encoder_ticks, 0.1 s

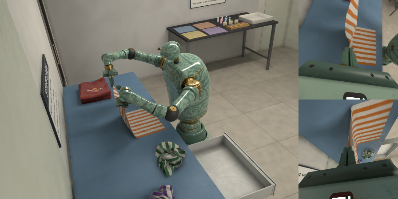R joints 118 41 -89 83 -90 97 -76, 569 -152 1083, 4 47 -88, -100 0 -4, 2. L joints 97 44 -62 86 -97 101 -77, 561 154 1079, 2 -67 -74, -100 1 -4, 2. Torso joints 248. Base. Camera 783 1626 1986, -23 -83 -51, -94 32 -9
3392,2510,1032,2994,1022,3157,1188,2,3149,2551,1342,3031,945,3197,1167,2,248,0,0,2048

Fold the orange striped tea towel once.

3367,2492,1021,2966,997,3120,1172,0,3124,2541,1334,2999,934,3163,1128,1,249,0,0,2048
